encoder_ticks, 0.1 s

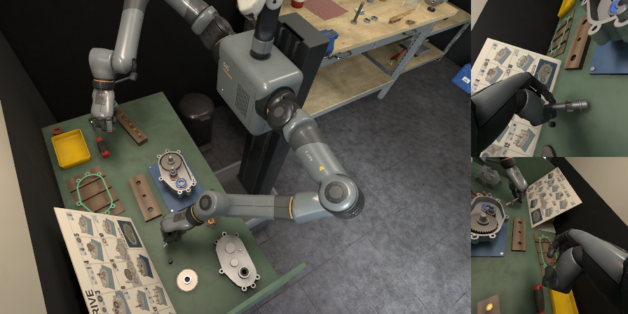R joints 123 79 -124 124 111 -26 -2, 535 -135 1014, 1 0 -100, 58 81 0, 7, tips 17 30 108, 25 63 109, 6 44 75, -13 40 66. L joints 47 97 -84 130 9 -30 59, 510 277 879, 26 23 -94, -82 57 -9, 0, tips 16 -35 123, 25 -58 125, 6 -45 64, -14 -43 57. Torso joints 640. Base. Camera 578 600 1807, -37 -44 -82, -85 52 10
3442,2944,632,3460,3308,1749,2029,7,17,30,108,25,63,109,6,44,75,-13,40,66,2587,3150,1087,3529,2147,1711,2720,0,16,-35,123,25,-58,125,6,-45,64,-14,-43,57,640,0,0,2048

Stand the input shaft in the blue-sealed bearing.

3443,2944,631,3461,3306,1750,2030,7,17,30,108,26,63,109,6,44,75,-13,40,66,2542,3137,1106,3548,1991,1622,2781,0,23,-60,113,23,-34,113,6,-45,64,-13,-43,57,640,0,0,2048
